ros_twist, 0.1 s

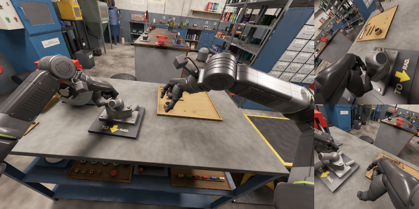R 490 -247 161, 11 40 -91, 97 -25 0, 47, tips 15 4 124, 15 89 124, 6 43 75, -10 40 66, -21 39 60. L 638 -42 92, 2 -5 -100, -37 93 -6, 9, tips 17 -30 106, 18 -64 107, 7 -44 74, -10 -41 66, -21 -40 59. Base. Head -26 28. Camera 187 -42 436, 68 -38 -63, -42 -90 9

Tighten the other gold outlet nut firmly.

right_twist: {linear: {x: 0.000, y: 0.000, z: 0.000}, angular: {x: 0.00, y: 0.00, z: 0.00}}
right_gripper: {position: 0.047}
right_thumb: {thumb_x: 0.000, thumb_y: 0.000, thumb_z: 0.000}
right_index: {index_x: 0.000, index_y: 0.000, index_z: 0.000}
right_middle: {middle_x: 0.000, middle_y: 0.000, middle_z: 0.000}
right_ring: {ring_x: 0.000, ring_y: 0.000, ring_z: 0.000}
right_little: {little_x: 0.000, little_y: 0.000, little_z: 0.000}
left_twist: {linear: {x: -0.007, y: 0.001, z: 0.000}, angular: {x: -0.01, y: -0.03, z: 0.70}}
left_gripper: {position: 0.010}
left_thumb: {thumb_x: 0.000, thumb_y: 0.000, thumb_z: 0.000}
left_index: {index_x: 0.000, index_y: 0.000, index_z: 0.000}
left_middle: {middle_x: 0.000, middle_y: 0.000, middle_z: 0.000}
left_ring: {ring_x: 0.000, ring_y: 0.000, ring_z: 0.000}
left_little: {little_x: 0.000, little_y: 0.000, little_z: 0.000}
cmd_vel: {linear: {x: 0.000, y: 0.000}, angular: {z: 0.00}}
head: {pan: 0.00, tilt: 0.00}
